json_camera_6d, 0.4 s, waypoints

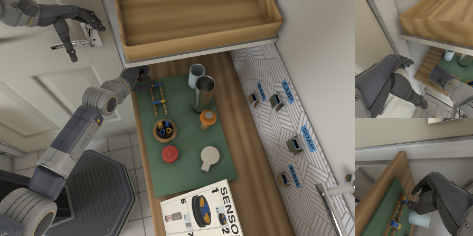R -100 -122 837, 64 11 76, -20 -93 30, 7, tips 15 31 125, 15 63 125, 7 44 74, -10 40 66, -21 39 59. L -241 -204 661, 36 54 76, -49 80 -34, 96, tips 15 12 123, 21 -106 124, 4 -106 125, -13 -107 122, -28 -104 102. Base. Camera 786, 2 -37 -93
{"right": {"position": [-0.100, -0.122, 0.837], "rotation": [-0.740, 0.349, 0.575, -0.202, -0.931, 0.304], "gripper": 0.007, "thumb": [0.015, 0.031, 0.125], "index": [0.015, 0.063, 0.125], "middle": [0.007, 0.044, 0.074], "ring": [-0.010, 0.040, 0.066], "little": [-0.021, 0.039, 0.059]}, "left": {"position": [-0.241, -0.204, 0.661], "rotation": [0.794, 0.251, -0.554, -0.491, 0.802, -0.340], "gripper": 0.096, "thumb": [0.015, 0.012, 0.123], "index": [0.021, -0.106, 0.124], "middle": [0.004, -0.106, 0.125], "ring": [-0.013, -0.107, 0.122], "little": [-0.028, -0.104, 0.102]}, "base": [0.000, 0.000, 0.000]}

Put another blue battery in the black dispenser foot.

{"right": {"position": [-0.090, -0.114, 0.861], "rotation": [-0.735, 0.361, 0.574, -0.211, -0.926, 0.312], "gripper": 0.007, "thumb": [0.015, 0.031, 0.125], "index": [0.015, 0.063, 0.125], "middle": [0.007, 0.044, 0.074], "ring": [-0.010, 0.040, 0.065], "little": [-0.022, 0.039, 0.059]}, "left": {"position": [-0.241, -0.204, 0.661], "rotation": [0.794, 0.251, -0.553, -0.491, 0.802, -0.340], "gripper": 0.096, "thumb": [0.015, 0.012, 0.123], "index": [0.021, -0.106, 0.124], "middle": [0.004, -0.106, 0.125], "ring": [-0.013, -0.107, 0.122], "little": [-0.028, -0.104, 0.102]}, "base": [0.000, 0.000, 0.000]}
